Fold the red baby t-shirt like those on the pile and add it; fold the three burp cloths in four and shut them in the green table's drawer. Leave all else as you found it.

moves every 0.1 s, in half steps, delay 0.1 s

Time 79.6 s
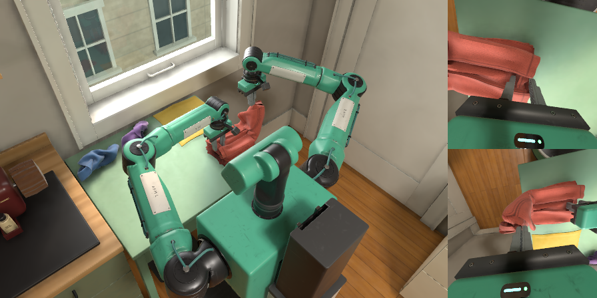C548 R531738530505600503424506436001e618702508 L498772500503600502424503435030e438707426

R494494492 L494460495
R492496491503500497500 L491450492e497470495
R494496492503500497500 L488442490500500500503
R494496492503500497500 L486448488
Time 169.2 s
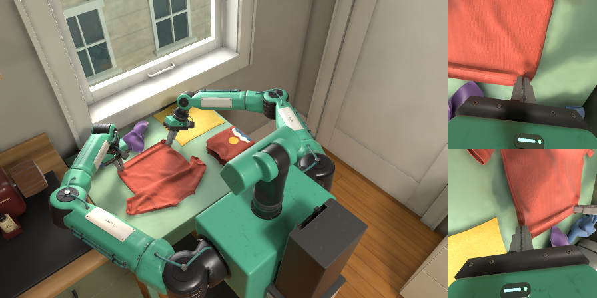C548 R442786517460585466436447445002e555727516 L397788482506600505424507436004e395714387

R507450492518504500500 L505448494512498508500e488466474
R509438489521506500500 L508436488515498507500
R510444488518504500500 L508440488515500507500
R511448491516504500500 L509444489510500506500
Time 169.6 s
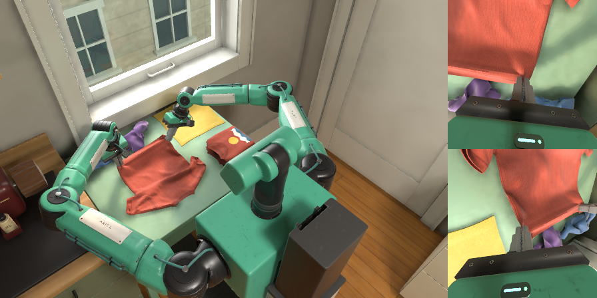C548 R443776516459588477434454441002e558718517 L398777480500599513424509436004e392708382

R509446489513504500500 L509444489509500505500
R512444486510502501500 L510444488507500504500
R513446485506500500500 L512444486
R514444483 L512442484502500501500
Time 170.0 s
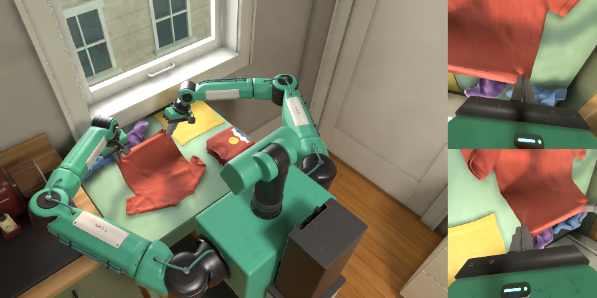C548 R445765513458590486433459438002e561710518 L400766478497598520424511436004e390702375

R516440482501500498500e510468498 L514440481
R518438479e511466496 L518438476e500468484
R520434477e513470498 L519436474e502466486
R521440476e513476498 L521440476e502470486
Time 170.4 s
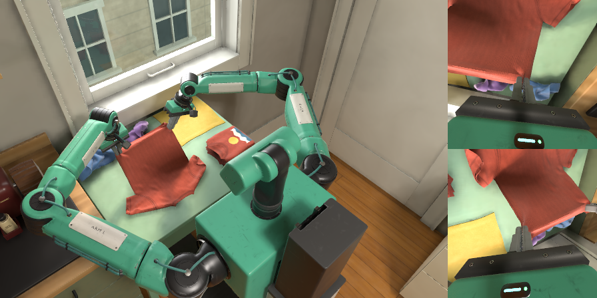C548 R449752510458590487433460438003e564704517 L403753474497598520423511437004e390695371

R518448479e513480498 L518448479
R514462483e507486498 L514460483
R509474489e501490498 L508474488
R501494498 L500494497
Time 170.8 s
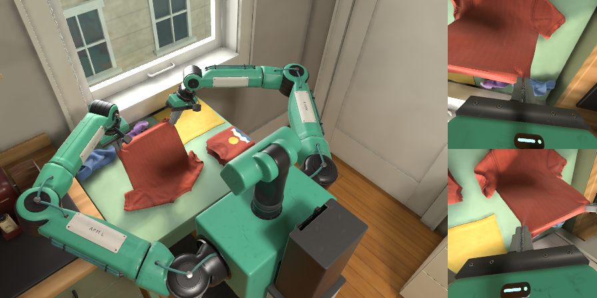C548 R452742506458590487433459438002e568699517 L406743471497598520424511436004e390689368

R492510509 L492512509
R483528520 L483528520
R478538529 L476538527
R473544532 L473544532
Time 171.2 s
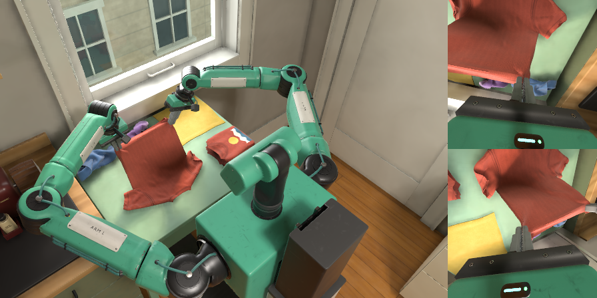C548 R450745508458590486433459438002e566700517 L404745473497598520424511436004e390691369

R473548532 L473550532
R474548530 L475548529
R479544524e473520498 L479544524
R486540519 L483540520
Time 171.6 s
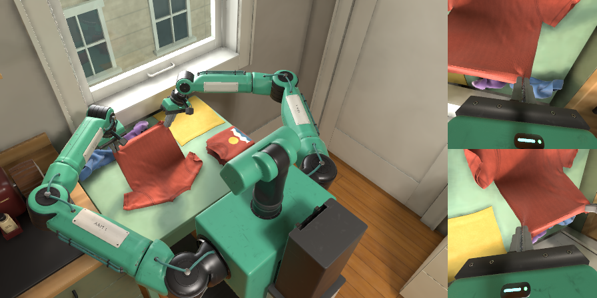C548 R443757516459590486433460438002e560706517 L398757481497598520424511436004e391697376

R487536515 L487538515
R488536514 L488536514
R490536512 L488534511
R491534511 L489536509
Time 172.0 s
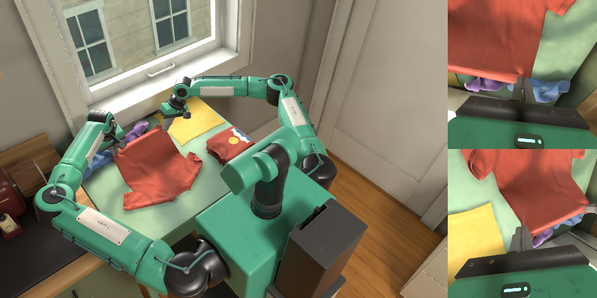C548 R440766519459590486433460438002e556710517 L395766484497598520423510436004e392702380

R492534509 L492534509
R493534508 L493532508
R495534506 L495534506
R496532507e486514498 L495532506
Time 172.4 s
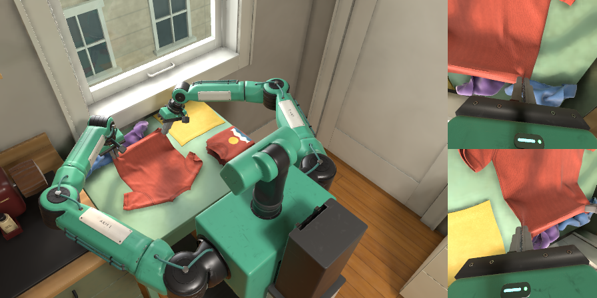C548 R438774521459590486433460438002e554714516 L393774486497598520423510437004e393707382

R496530507 L496532505
R496530505 L495530503
R497530503 L495530503
R499528502 L497530503e507516514
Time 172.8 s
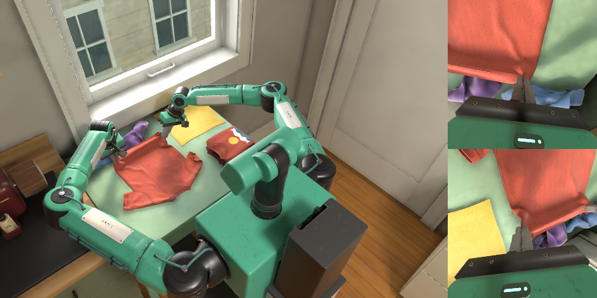C548 R437781523459590486433460438002e552718516 L391781488497598520423510437004e393711384

R499526502 L499526502e507512514
R500516500 L498514499
hold
hold
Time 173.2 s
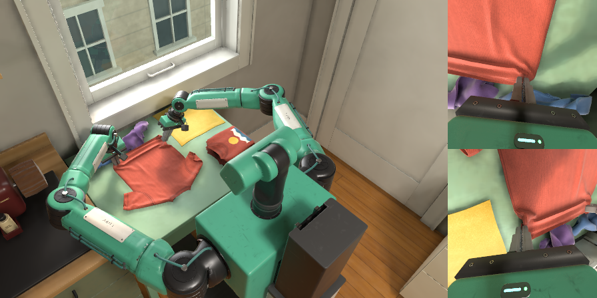C548 R437786523459590486433460438002e551721516 L391786488497598520423510437004e394713385

hold
L501498498
hold
R501498498497500503500 L503492500497498503500
R501498498492500509500 L506482500493498508500
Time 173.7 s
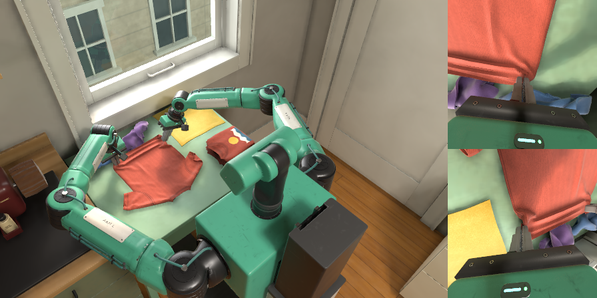C548 R437786523459590487433460438002e551721516 L391786489497598520423510437004e394713385

R503498500490500512500 L509474502490498512500
R503498500491498513500 L509474505488498514500
R501496498490498515500 L510478506487498515500
R501496498490498512500 L512482508487498515500
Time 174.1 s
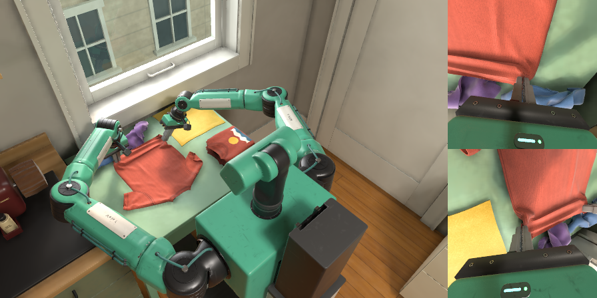C548 R437786524452585481437451440002e554724516 L392782489489598514424500435004e397709390

R501496498490500512500 L515482510486500517500
R501498498488500514500 L518484510486498517500
R501498498490498515500 L521486513486498519500
R501498498491498513500 L523488517485498521500
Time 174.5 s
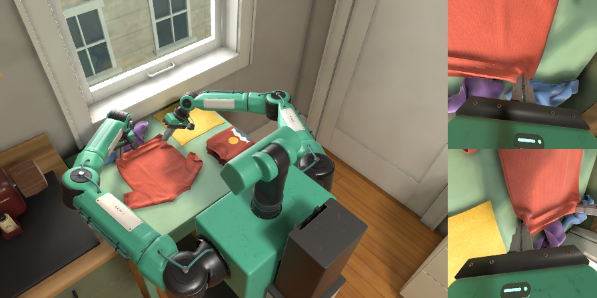C548 R437785524444578473442440445002e558730516 L395779492477597503426485435004e403705398

R500496497488498514500 L524490518483498520500
R501496498488498514500e505524497 L524492515484498518500
R501498498492500512500 L521496513484498518500
L516500512486498519500
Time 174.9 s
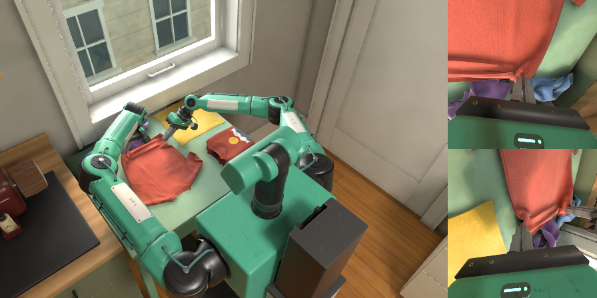C548 R437785524437570466450430449002e561735516 L400777496464593491430467437004e414704409

L515508510487498518500
L513514509486498517500
L512520508486498517500
L513522506488498516500
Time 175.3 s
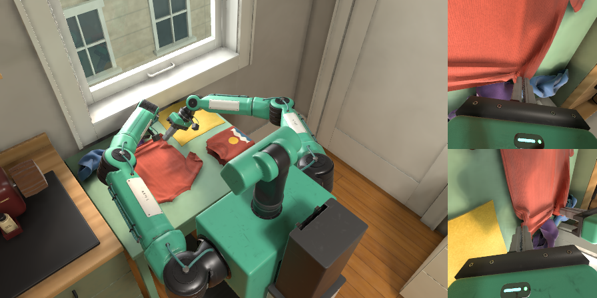C548 R437785524435568466451428450002e562736516 L403779499452585481437451440004e425707419

L509518502491498513500
hold
hold
hold
